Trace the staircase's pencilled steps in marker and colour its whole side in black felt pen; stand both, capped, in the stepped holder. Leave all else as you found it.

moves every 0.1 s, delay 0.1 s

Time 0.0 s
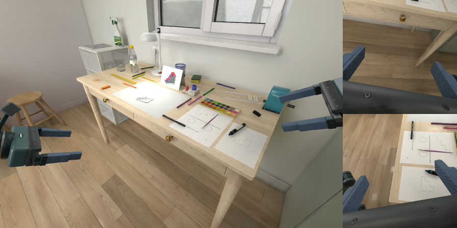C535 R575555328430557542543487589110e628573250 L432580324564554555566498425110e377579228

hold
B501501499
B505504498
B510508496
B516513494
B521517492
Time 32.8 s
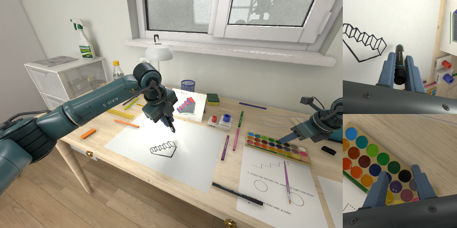C535 R621604349484592537591499542040e630566255 L501587356527592528566461565015e425557304

R562499487498490499500
R556499488499490499500
R548499489499492499500
R535499492499494499500
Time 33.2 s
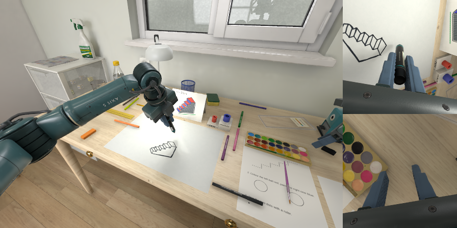C535 R642603345480592533585499553040e631563255 L501587356527592528566461565015e425557304

R523500495499496499500
R511500498
hold
R500500500
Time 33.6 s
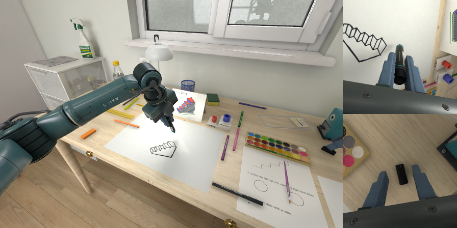C535 R650603343479593531582500557040e630561258 L501587356527592528566461565015e425557304

hold
R500501500
R499503501500499500500
R499505501
R499506502
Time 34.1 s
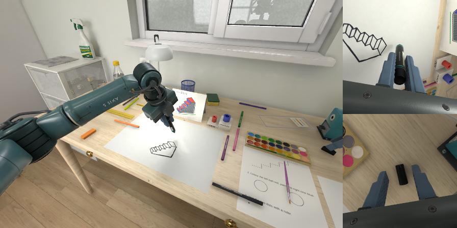C535 R650604343479593531582499557040e630562258 L501587356527592528566461565015e425557304

R500506501500499500500
R500506501
R500505500
R500506500
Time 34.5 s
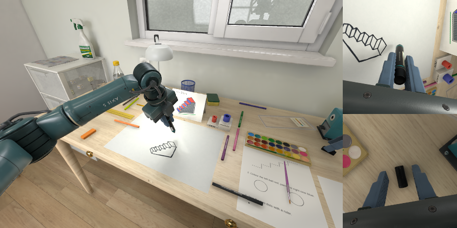C535 R650606343479593531581499558040e630562258 L501587356527592528566461565015e425557304

R500506500
R500506500
R500506500
R500506500
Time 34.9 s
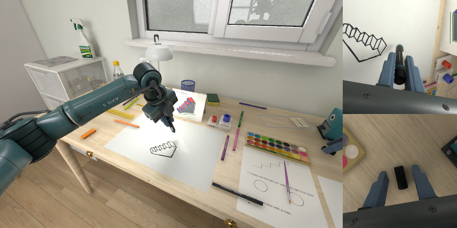C535 R650608343479593531581499558040e629563258 L501587356527592528566461565015e425557304

R500506500
R500506500
R500506500
R500506500
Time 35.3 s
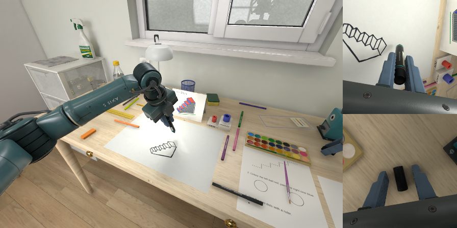C535 R650610343479593531581499558040e629564258 L501587356527592528566461565015e425557304

R500500500
hold
hold
hold
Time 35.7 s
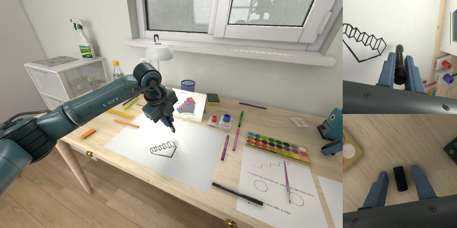C535 R650610343479593531581499558040e629564258 L501587356527592528566461565015e425557304

hold
hold
hold
R500499501500500500460
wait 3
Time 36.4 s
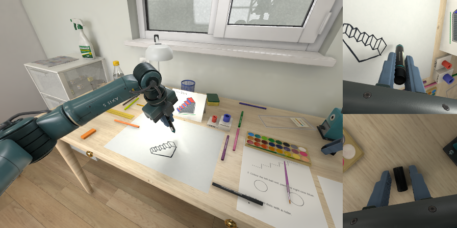C535 R650610343479593531581499558022e629564259 L501587356527592528566461565015e425557304

hold
hold
R500499500
R500495500
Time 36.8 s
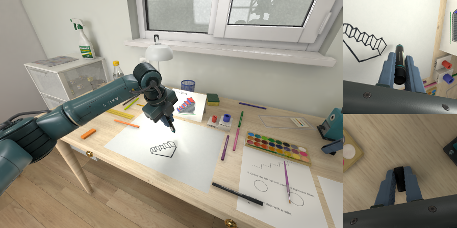C535 R650610343479593531581499558016e629564259 L501587356527592528566461565015e425557304

R500489499
R500483499
R500481500
R500488500
